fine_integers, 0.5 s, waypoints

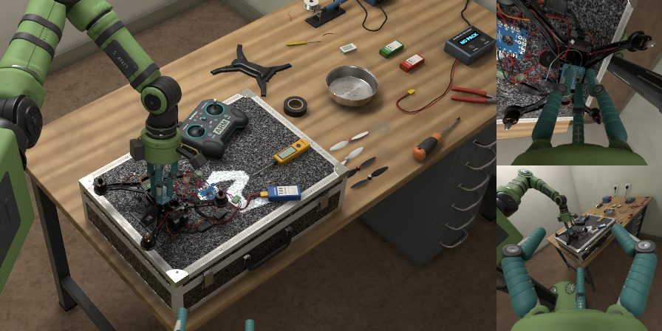R 492 -96 1188, -14 99 -7, 94 16 30, 102. L 290 366 928, 2 -27 -96, 8 -96 27, 25. Camera 621 -748 2250, -9 68 -73, 99 17 3
49224,-9588,118771,-9645,-15375,-12928,10195,29033,36554,92768,28623,1187,148,2472

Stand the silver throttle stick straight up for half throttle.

49357,-9457,118716,-9657,-15372,-12912,10200,30726,37883,92263,28586,1194,109,2487
